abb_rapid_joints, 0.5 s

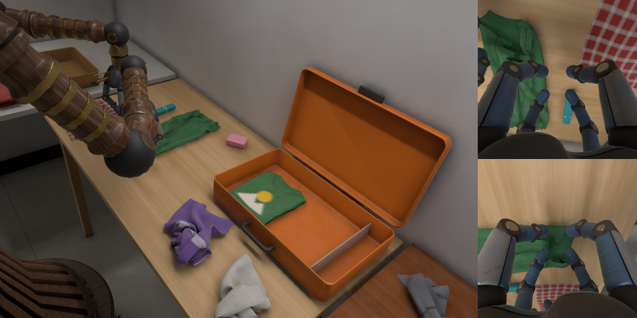R joints 23 35 -87 95 35 -95 -70, 522 71 74, 0 0 -100, -73 69 0, 49, tips 0 -35 179, 34 0 178, 0 34 179, -35 0 179. L joints 68 49 -105 108 48 -89 11, 561 257 111, 1 -4 -100, -83 56 -3, 49, tips 0 35 179, 35 0 179, 0 -35 179, -35 0 179. Torso joints 500. Base. Camera 101 -931 850, 52 59 -61, 79 -61 8
T_ROB_R: MoveAbsJ [23.1,35.1,-87.0,94.7,35.1,-95.1,-69.6], vmax, fine, tool0;
T_ROB_R: g_MoveTo 49.3;
T_ROB_R: Set_thumb [0.0,-34.6,178.6];
T_ROB_R: Set_index [34.1,0.2,178.5];
T_ROB_R: Set_middle [0.0,34.3,178.5];
T_ROB_R: Set_ring [-35.0,-0.1,178.9];
T_ROB_L: MoveAbsJ [68.5,49.4,-105.0,107.9,48.2,-88.7,10.8], vmax, fine, tool0;
T_ROB_L: g_MoveTo 49.5;
T_ROB_L: Set_thumb [0.0,34.5,179.0];
T_ROB_L: Set_index [34.9,0.1,179.0];
T_ROB_L: Set_middle [0.3,-34.5,179.2];
T_ROB_L: Set_ring [-34.7,0.1,178.7];
Set_torso [499.9];
Set_base [0.0,0.0,0.0];

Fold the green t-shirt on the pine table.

T_ROB_R: MoveAbsJ [23.0,34.3,-87.5,93.2,34.2,-93.7,-69.5], vmax, fine, tool0;
T_ROB_R: g_MoveTo 49.5;
T_ROB_R: Set_thumb [0.0,-34.7,178.5];
T_ROB_R: Set_index [34.5,0.2,178.6];
T_ROB_R: Set_middle [0.0,34.6,178.7];
T_ROB_R: Set_ring [-35.1,-0.1,178.6];
T_ROB_L: MoveAbsJ [71.6,48.5,-110.9,112.1,44.0,-90.2,14.1], vmax, fine, tool0;
T_ROB_L: g_MoveTo 49.6;
T_ROB_L: Set_thumb [0.0,35.2,179.0];
T_ROB_L: Set_index [35.0,0.1,178.9];
T_ROB_L: Set_middle [0.3,-34.7,179.2];
T_ROB_L: Set_ring [-34.8,0.1,178.7];
Set_base [-0.2,0.0,0.0];
